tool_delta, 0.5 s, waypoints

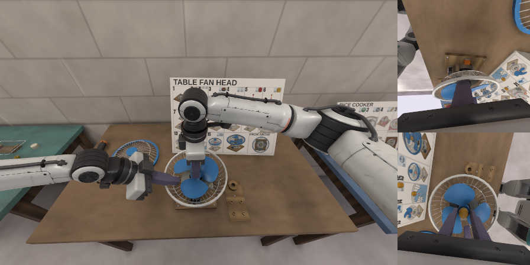R -10 416 258, 0 100 0, 4 0 -100, 39. L -85 456 231, 63 74 23, -34 0 94, 0. Base. Camera 572, 0 68 73, 100 0 0

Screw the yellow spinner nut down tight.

R500500499500500380500 L500500500500500500501 B500500500
